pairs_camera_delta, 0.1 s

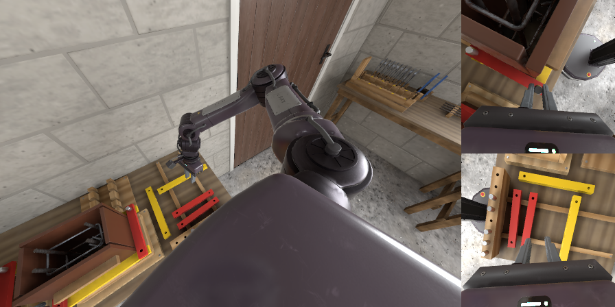R -188 113 714, -17 74 65, -77 -51 38, 27. L -551 459 445, 20 30 93, 84 44 -32, 16. Base. Camera 812, 0 -60 -80

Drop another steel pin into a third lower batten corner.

R: position x=+0 y=+0 z=+0 rotation rx=-0.1 ry=+0.0 rz=+0.0 | L: position x=+4 y=+0 z=+5 grip=-16 | base forward=+0 left=+0 turn_left=+0.0
